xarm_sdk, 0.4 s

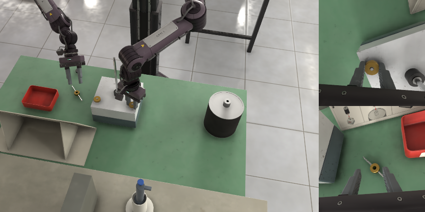R 421 -234 818, 66 26 -71, 10 -96 -26, 44. L 552 79 895, 0 0 -100, -40 -92 0, 27. Base. Camera 1376 308 2025, -59 -8 -80, -18 98 4
right.set_servo_cartesian([421.3, -234.1, 818.5, -159.6, -41.0, -7.7])
right.set_gripper_position(341)
left.set_servo_cartesian([552.0, 79.2, 895.0, 179.8, 0.2, -23.4])
left.set_gripper_position(207)
base.move(0.0, 0.0, 0.0)

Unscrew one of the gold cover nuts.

right.set_servo_cartesian([418.3, -236.0, 831.9, -151.9, -31.1, -24.3])
left.set_servo_cartesian([551.9, 78.5, 895.3, 179.9, 0.2, 27.1])
left.set_gripper_position(124)
base.move(-0.1, -0.1, 0.0)
